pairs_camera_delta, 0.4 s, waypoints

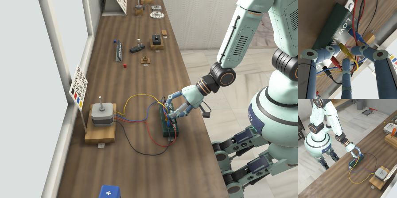R 83 57 957, -75 60 29, -63 -49 -60, 25, tips 0 -26 146, 16 8 144, -17 7 144. Base. Camera 723, 0 -77 -64

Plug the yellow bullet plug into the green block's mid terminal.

position x=+0 y=+0 z=+0 grip=+30 thumb thumb_x=+0 thumb_y=-8 thumb_z=+0 index index_x=+13 index_y=+10 index_z=+3 middle middle_x=-17 middle_y=+14 middle_z=+3 | base forward=+0 left=+0 turn_left=+0.0
